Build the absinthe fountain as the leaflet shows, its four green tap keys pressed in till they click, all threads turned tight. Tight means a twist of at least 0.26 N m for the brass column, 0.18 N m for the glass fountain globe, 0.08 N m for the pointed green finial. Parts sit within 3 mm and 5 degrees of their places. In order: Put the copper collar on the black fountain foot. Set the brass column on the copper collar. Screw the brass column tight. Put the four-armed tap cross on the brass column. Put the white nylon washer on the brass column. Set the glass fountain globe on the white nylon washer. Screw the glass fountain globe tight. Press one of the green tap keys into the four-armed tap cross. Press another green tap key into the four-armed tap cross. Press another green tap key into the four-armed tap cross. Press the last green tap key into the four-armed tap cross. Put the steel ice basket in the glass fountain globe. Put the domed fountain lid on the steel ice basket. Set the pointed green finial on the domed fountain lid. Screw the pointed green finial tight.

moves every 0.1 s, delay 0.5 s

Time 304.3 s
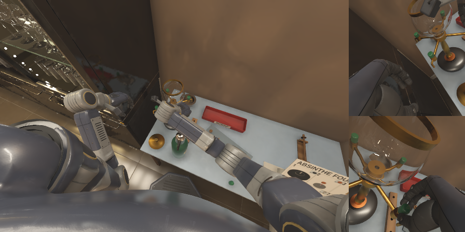C560 R506655340499600505569497572012t516532624i522560625m505558624r490543556l478542551e550619271 L440631334500600500460500408037t515479624i523428626m506428625r490459566l479461560e443630256 E512560

R501506499
R501507499
R501506498
R501506498
R501508498
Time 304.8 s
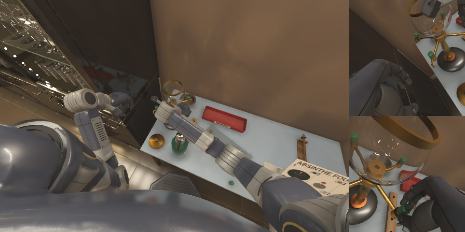C560 R506655340499600505569497572012t515532624i522560625m505558625r490543556l478542551e550619271 L440631334500600500460500408037t515479624i523428626m506428625r490459566l479461560e443630256 E512560

hold
Rt502525490
hold
hold
R501504498
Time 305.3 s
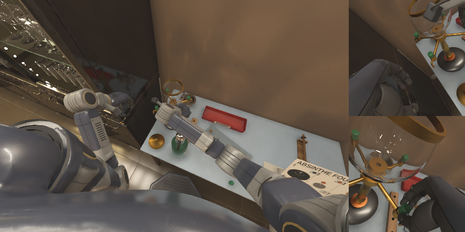C560 R506658341499600506569496572012t515533624i522560625m505558624r490543556l478542551e550619271 L440631334500600500460500408037t515479624i523428626m506428625r490459566l479461560e443630256 E512560

R501502498
R501500498
R501498498
R501498498
hold
R501498498t501525490i498482492
hold
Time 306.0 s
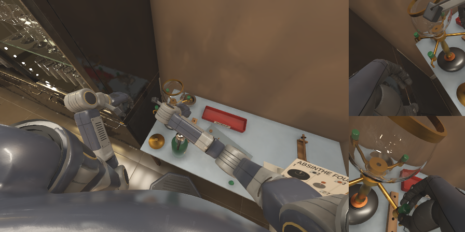C560 R506658341499600506569497572012t515532624i522560625m505558624r490543556l478542551e550619271 L440632335500600500460500408037t515479624i523428626m506428625r490459566l479461560e443630256 E512560

Rt500519493i499486494m500494497
R501499498t500507498i500495498m500498499
R501500498t500499500i500501500m500501500
Rt500498500i499502500m500502500
R501500499t500497500i499503500m500503500
Rt500496500i499503500m500504500
R501498499t500491500i500510500m500512500r500498504l500499501
R501489499i501508500m501510500r500499504l501498505
R503481499r500498507l500499504
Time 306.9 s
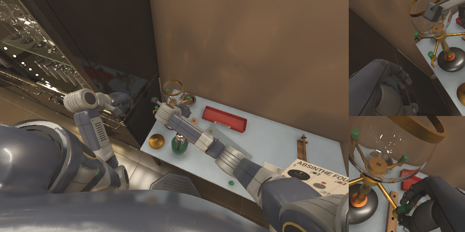C560 R506658340499600505569497572014t515532624i523562625m505559625r490543556l478542551e550619270 L440631334500600500460500408037t515479624i523428626m506428625r490459566l479461560e443630256 E512560

R514483501500499500500i501501500l500499503
R528490503499498500500r500500503l500500502
R540496504499497500500r500500502e523507487
R546500504500496500500r500500502l501500502e525508481
R548503504500496500500e522509477
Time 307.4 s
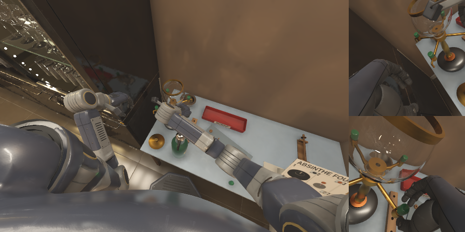C560 R506656340499600505569497572033t515523624i522571625m505570625r490541559l478540553e550619271 L440631334500600500460500408037t515479624i523428626m506428625r490459566l479461560e443630256 E512560

R548504505500496500500r500500501l500500502
R547504505500495500500r500500501
R547504505500495499500
R547504505500495499500l501499501
R547503507500494500500
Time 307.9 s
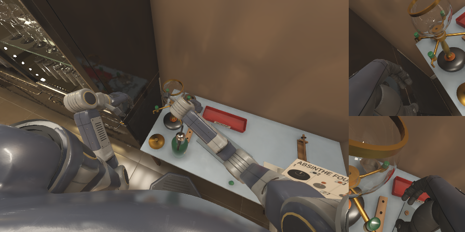C560 R522651342499600504566498575036t515521624i523572625m506572625r490540565l478540557e559621265 L440631334500600500460500408037t515479624i523428626m506428625r490459566l479461560e443630256 E512560

R546502509500493500500
R545502512500493500500e514497499
R543498518500492499500
R537494524500491499500
R521489532500491500500
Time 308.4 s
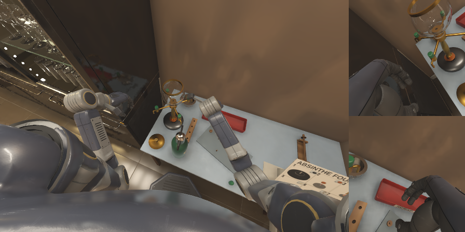C560 R549654345499600503558498581036t515521624i523572625m506572625r490540566l478539559e566625253 L440631334500600500460500408037t515479624i523428626m506428625r490459566l479461560e443630256 E512560

R503483538500490500500
R488476536500489500500
R480471530500489500500
R477467524500488499500
R476463518501487499500
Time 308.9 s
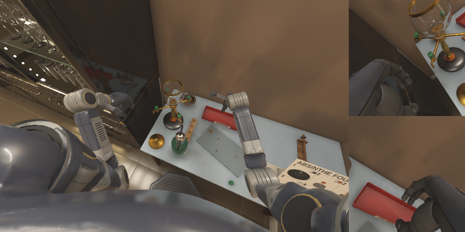C560 R573654355499600502545498589036t515521624i523572625m506572625r490540566l479539560e574623254 L440631334500600500460500408037t515479624i523428626m506428625r490459566l479461560e442630256 E512560

R477460513500486500500
R478459510500486500500e504476523
R479458507500485500500
R479457504500485500500
R479457502500484500500
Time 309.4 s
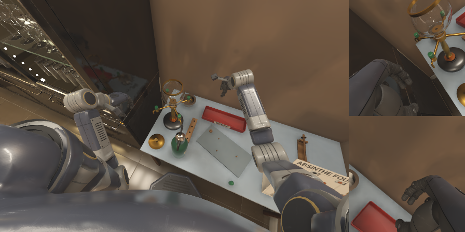C560 R567640373499600501525499597036t515521624i523572625m506572625r490540566l479539560e579611273 L440631334500600500460500408037t515479624i523428626m506428625r490459566l479461560e443630255 E512560

R479457501500484500500
R481458500500484500500
R482460499500485500500
R484465499500487500500
R487471499500489500500
